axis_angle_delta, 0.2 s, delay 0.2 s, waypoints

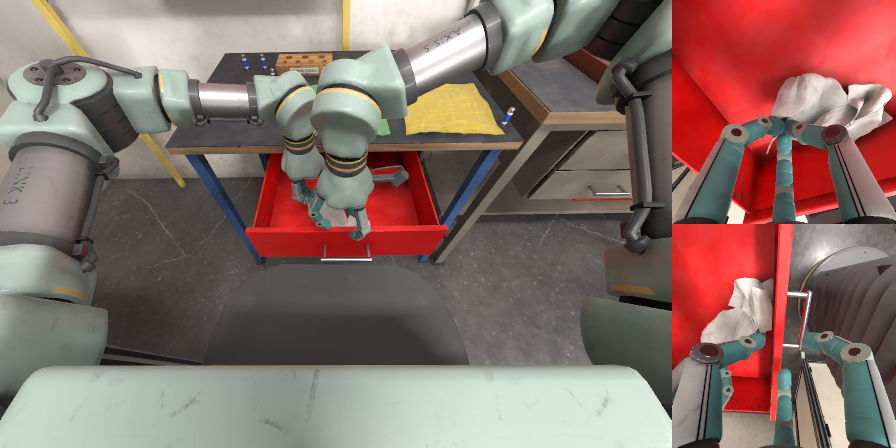R 368 -28 805, 0 1 -100, -91 42 0, 50, tips 0 -33 146, 28 16 146, -29 17 146. L 497 59 742, 0 0 -100, 9 -100 0, 1, tips 0 8 144, 8 -3 143, -8 -4 144. Base. Head 0 55. Camera 98 -17 1189, 57 1 -82, 0 -100 -1

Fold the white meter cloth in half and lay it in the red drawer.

right position: 0.0 -1.0 2.0; rotation: -0.05 0.03 1.00 0.5; gripper: 5.0; thumb: 0.0 0.0 0.0; index: 0.0 0.0 0.0; middle: -0.1 0.0 0.0
left position: 0.0 0.0 1.5; rotation: 0.17 -0.10 0.98 0.5; gripper: 0.0; thumb: 0.0 -1.0 -0.6; index: -1.3 0.7 -0.8; middle: 1.4 0.8 -1.0
base: 0.0 0.1 0.0
